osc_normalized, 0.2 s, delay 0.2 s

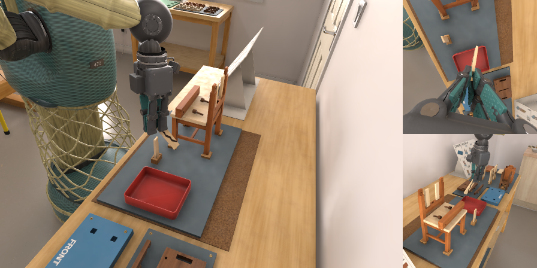R 723 -191 228, 10 -8 -99, 96 -24 12, 6. Camera 1107 -550 612, -45 65 -61, 78 62 8

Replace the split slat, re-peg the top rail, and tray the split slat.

[0.021, -0.060, -0.163, 0.156, -0.033, -0.156, 0.89]
